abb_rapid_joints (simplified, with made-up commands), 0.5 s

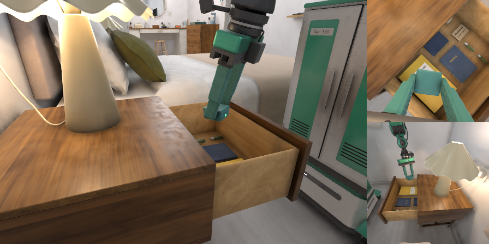R joints -9 58 17 110 29 6 67, 805 44 529, 15 -21 -97, -82 -57 0, 49. Camera 1023 436 693, -30 -86 -41, -94 33 -1
MoveAbsJ [-8.7,58.2,16.9,110.2,28.9,5.7,67.4], v10, fine, tool0;
g_MoveTo 49.4;

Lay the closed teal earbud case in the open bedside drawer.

MoveAbsJ [0.1,61.6,13.6,115.2,26.6,-0.8,75.3], v300, fine, tool0;
g_MoveTo 43.5;
